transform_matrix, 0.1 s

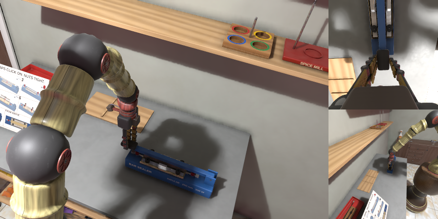R 582 89 127, 0 -2 -100, -100 -7 0, 39. Base. Camera -122 -318 1081, 69 26 -68, 43 -90 9
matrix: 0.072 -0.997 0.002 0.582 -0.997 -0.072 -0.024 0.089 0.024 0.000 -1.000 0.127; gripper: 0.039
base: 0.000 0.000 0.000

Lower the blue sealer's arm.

matrix: 0.072 -0.997 -0.001 0.582 -0.997 -0.072 0.002 0.093 -0.003 0.001 -1.000 0.118; gripper: 0.058
